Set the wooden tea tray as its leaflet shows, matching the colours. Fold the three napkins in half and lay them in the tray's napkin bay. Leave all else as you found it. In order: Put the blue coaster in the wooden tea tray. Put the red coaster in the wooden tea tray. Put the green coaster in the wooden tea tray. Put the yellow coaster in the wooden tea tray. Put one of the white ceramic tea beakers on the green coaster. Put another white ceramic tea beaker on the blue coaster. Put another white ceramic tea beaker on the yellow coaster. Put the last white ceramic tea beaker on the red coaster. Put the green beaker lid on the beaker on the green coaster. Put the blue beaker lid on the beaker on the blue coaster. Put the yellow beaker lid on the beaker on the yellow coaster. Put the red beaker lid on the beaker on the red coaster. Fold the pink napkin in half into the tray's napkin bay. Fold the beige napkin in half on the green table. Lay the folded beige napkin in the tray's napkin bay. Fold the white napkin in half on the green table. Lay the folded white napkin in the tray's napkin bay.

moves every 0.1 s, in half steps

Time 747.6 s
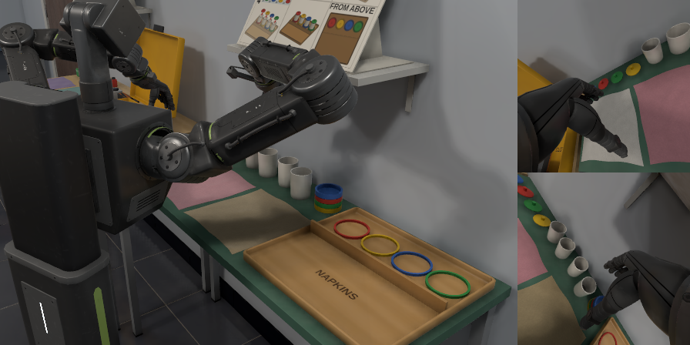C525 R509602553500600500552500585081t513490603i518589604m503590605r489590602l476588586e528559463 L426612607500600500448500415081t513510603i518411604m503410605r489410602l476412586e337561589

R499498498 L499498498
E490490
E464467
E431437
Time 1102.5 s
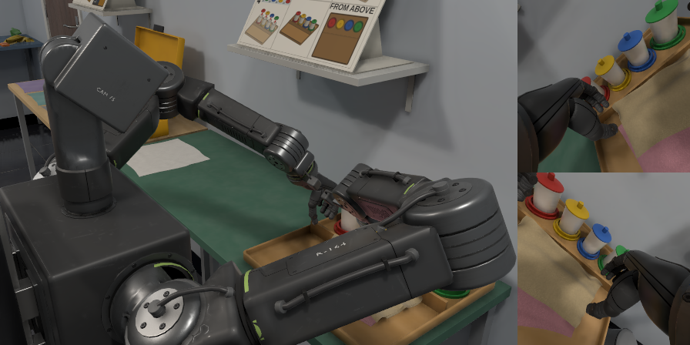C525 R558635446500600500581500559053t513507604i517572605m504572605r490573603l477574592e550569359 L534635486500600500419500441030t513482604i518440605m503439605r489440602l477438592e448569502

B500509500
B500520500
B500530500
B500540500
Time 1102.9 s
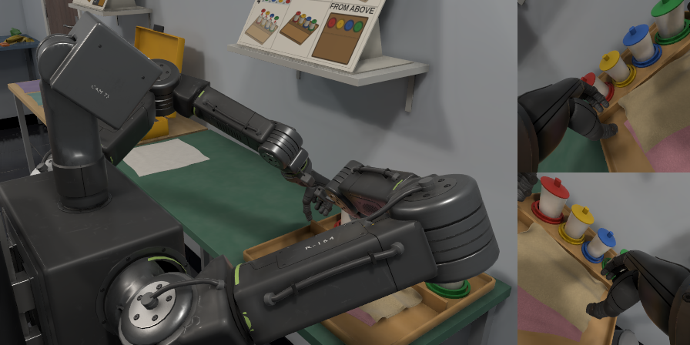C525 R554636451500600501581500559053t513507604i517572605m504572605r490573603l477574592e545569366 L530635491499600500419500441030t513482604i518440605m503439605r489440602l477438592e443569508

B499548500
B499555500
B499560501
R498498499 B500565501
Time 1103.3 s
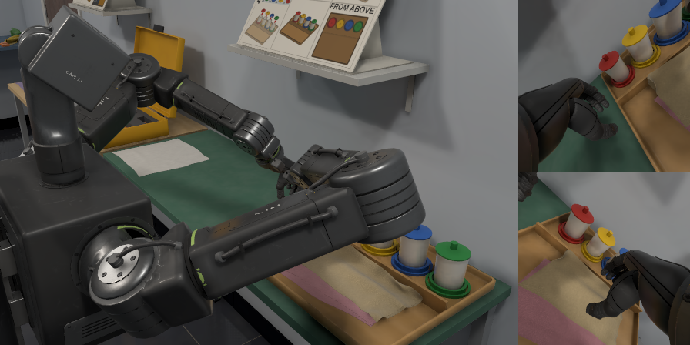C525 R542635467500600500581500559053t513507604i517572605m504572605r490573603l477574592e532569384 L518635507500600500419500441030t513482604i518440605m503439605r489440602l477438592e430569526

B500568500
B499569500
B499568501
B499565501
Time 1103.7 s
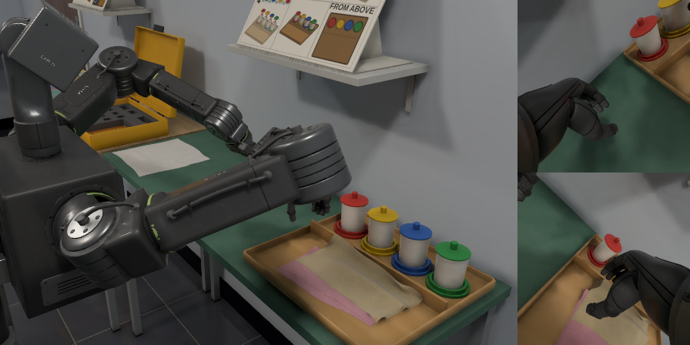C525 R522635494500600500581500559053t513507604i517572605m504572605r490573603l477574592e514569408 L498635534500600500419500441030t513482604i518440605m503439605r489440602l477438592e412569550

B500561500
B500556500
B500549500
B499540500
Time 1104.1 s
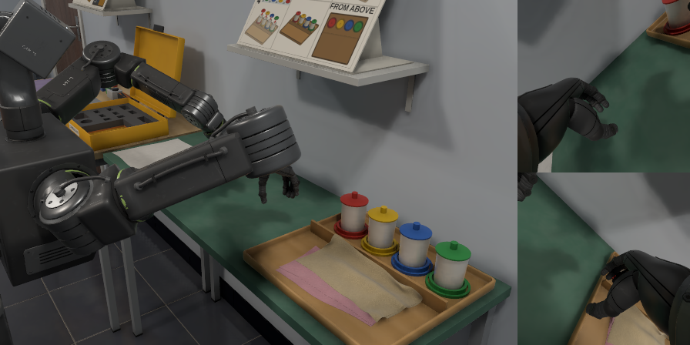C525 R508635514500600500581500559053t513507604i517572605m504572605r490573603l477574592e500569427 L483635554500600500419500441030t513482604i518440605m503439605r489440602l477438592e397569570

B500531500
B500521500
B500511500
hold
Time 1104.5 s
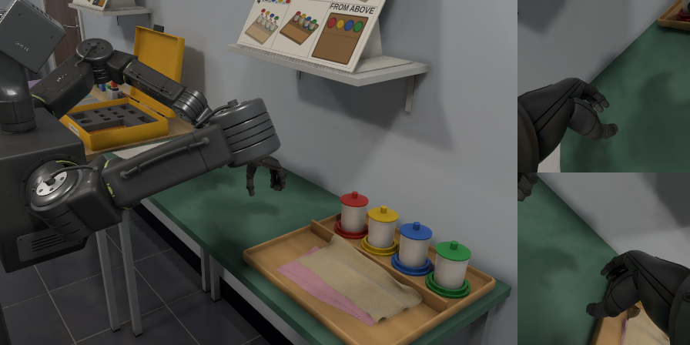C525 R502635522500600500581500559053t513507604i517572605m504572605r490573603l477574592e494569435 L477635562500600500419500441030t513482604i518440605m503439605r489440602l477438592e392569577

hold
hold
hold
hold
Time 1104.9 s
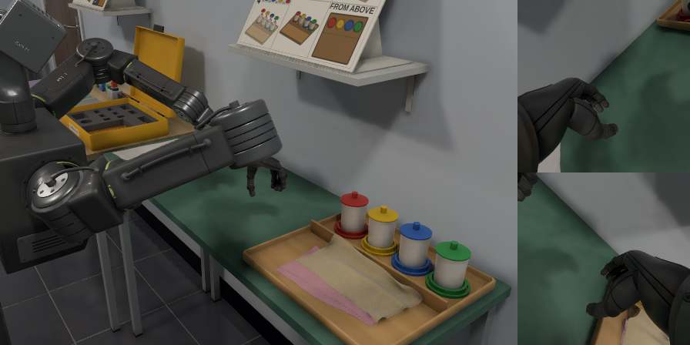C525 R502635521500600500581500559053t513507604i517572605m504572605r490573603l477574592e494569435 L478635561500600500419500441030t513482604i518440605m503439605r489440602l477438592e392569577

hold
hold
Rt500501500
R506500492501500498500t500507500i500494500m500494500r500494500l500495500
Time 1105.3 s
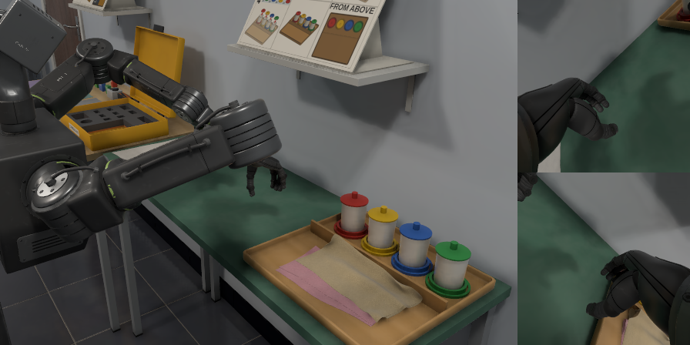C525 R502635522500600500581500559053t513507604i517572605m504572605r490573603l477574592e494569435 L478635561500600500419500441030t513482604i518440605m503439605r489440602l477438592e392569577

R515500482502500496500t500511500i500488500m500488500r500489500l500489500
R529500469504500495500t500505500i500498500m500499500r500494500l500495500
R540502459505500494500t501514498i500494499m500497499r500495500l500496499
R552502449506500492500t500502500i500497500m500496500r500497500
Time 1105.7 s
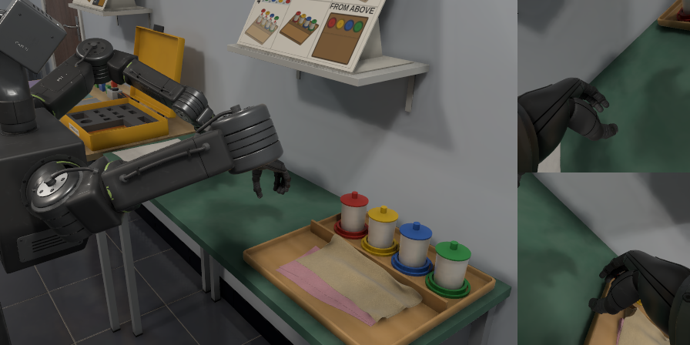C525 R506636518502600502581497559037t513516604i517565605m504566605r490564603l477566592e495570430 L478635561500600500419500441030t513482604i518440605m503439605r489440602l477438592e392569577

R559504441507500490500t500502500i500495500m500495500r500496500l500496500e504516434
R564504437508500488500m500496500e501518430
R565504435508502488500t500510498i500495499e499520429
R564506437508502488500t500500501i500499500e498524431
